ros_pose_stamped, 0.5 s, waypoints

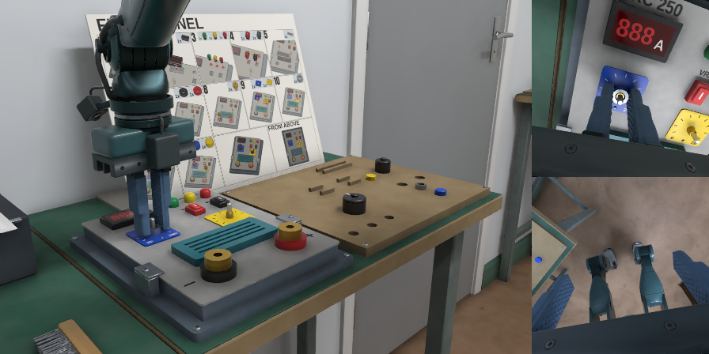R 412 -62 270, 0 0 -100, 0 -100 0, 110. L 243 637 36, 0 0 -100, 62 -79 0, 17. Base. Camera -338 581 269, 94 -14 -30, -15 -99 -1
right_pose: {position: {x: 0.4118, y: -0.0625, z: 0.2699}, orientation: {x: 1.000, y: 0.000, z: 0.000, w: 0.000}}
right_gripper: {position: 0.1100}
left_pose: {position: {x: 0.2432, y: 0.6372, z: 0.0358}, orientation: {x: -0.946, y: -0.326, z: -0.002, w: 0.001}}
left_gripper: {position: 0.0168}
base: {forward: 0.0000, left: 0.0000, turn_left: 0.000}

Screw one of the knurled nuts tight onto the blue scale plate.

right_pose: {position: {x: 0.4118, y: -0.0627, z: 0.2700}, orientation: {x: 1.000, y: 0.000, z: 0.000, w: 0.000}}
left_pose: {position: {x: 0.2429, y: 0.6374, z: 0.0358}, orientation: {x: -0.942, y: -0.336, z: -0.001, w: 0.000}}
left_gripper: {position: 0.0318}
base: {forward: 0.0000, left: -0.0001, turn_left: 0.000}
